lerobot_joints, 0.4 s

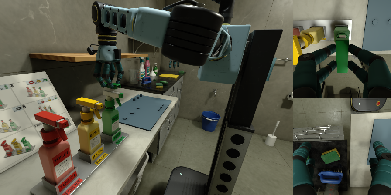R joints 154 90 -139 128 -81 102 129, 348 -347 255, 0 0 -100, 0 100 0, 112, tips 19 -66 131, 19 66 131, -19 66 131, -19 -66 131. L joints 68 86 -55 110 -85 103 -66, 398 409 252, 0 -2 -100, 0 -100 2, 17, tips 19 17 131, 19 -17 131, -19 -16 130, -19 17 130. Torso joints 773. Base. Camera 70 795 376, 39 -86 -34, -90 -43 4
{"right_j1.pos": 153.9, "right_j2.pos": 90.2, "right_j3.pos": -138.7, "right_j4.pos": 127.7, "right_j5.pos": -80.6, "right_j6.pos": 102.1, "right_j7.pos": 128.6, "right_grip.pos": 100, "right_thumb_x.pos": 18.6, "right_thumb_y.pos": -65.9, "right_thumb_z.pos": 131.2, "right_index_x.pos": 18.6, "right_index_y.pos": 65.7, "right_index_z.pos": 131.2, "right_middle_x.pos": -18.6, "right_middle_y.pos": 65.7, "right_middle_z.pos": 131.2, "right_ring_x.pos": -18.6, "right_ring_y.pos": -65.7, "right_ring_z.pos": 131.2, "left_j1.pos": 68.2, "left_j2.pos": 86.3, "left_j3.pos": -54.6, "left_j4.pos": 110.4, "left_j5.pos": -85.4, "left_j6.pos": 102.7, "left_j7.pos": -65.6, "left_grip.pos": 15, "left_thumb_x.pos": 18.7, "left_thumb_y.pos": 16.6, "left_thumb_z.pos": 130.6, "left_index_x.pos": 18.6, "left_index_y.pos": -16.7, "left_index_z.pos": 131.0, "left_middle_x.pos": -18.6, "left_middle_y.pos": -16.3, "left_middle_z.pos": 130.4, "left_ring_x.pos": -18.6, "left_ring_y.pos": 17.3, "left_ring_z.pos": 130.5, "t1.pos": 772.6, "forward.pos": 0.0, "left.pos": 0.0, "turn_left.pos": 0.0}

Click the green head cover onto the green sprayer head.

{"right_j1.pos": 153.8, "right_j2.pos": 90.2, "right_j3.pos": -138.7, "right_j4.pos": 127.7, "right_j5.pos": -80.7, "right_j6.pos": 102.1, "right_j7.pos": 128.5, "right_grip.pos": 100, "right_thumb_x.pos": 18.6, "right_thumb_y.pos": -65.8, "right_thumb_z.pos": 131.2, "right_index_x.pos": 18.6, "right_index_y.pos": 65.7, "right_index_z.pos": 131.2, "right_middle_x.pos": -18.6, "right_middle_y.pos": 65.7, "right_middle_z.pos": 131.2, "right_ring_x.pos": -18.6, "right_ring_y.pos": -65.7, "right_ring_z.pos": 131.2, "left_j1.pos": 64.9, "left_j2.pos": 90.2, "left_j3.pos": -56.2, "left_j4.pos": 103.9, "left_j5.pos": -74.7, "left_j6.pos": 93.9, "left_j7.pos": -75.0, "left_grip.pos": 2, "left_thumb_x.pos": 18.5, "left_thumb_y.pos": -3.6, "left_thumb_z.pos": 120.8, "left_index_x.pos": 18.6, "left_index_y.pos": 14.7, "left_index_z.pos": 113.5, "left_middle_x.pos": -18.6, "left_middle_y.pos": 12.1, "left_middle_z.pos": 115.4, "left_ring_x.pos": -18.6, "left_ring_y.pos": -10.3, "left_ring_z.pos": 116.6, "t1.pos": 772.6, "forward.pos": 0.0, "left.pos": 0.0, "turn_left.pos": 0.0}
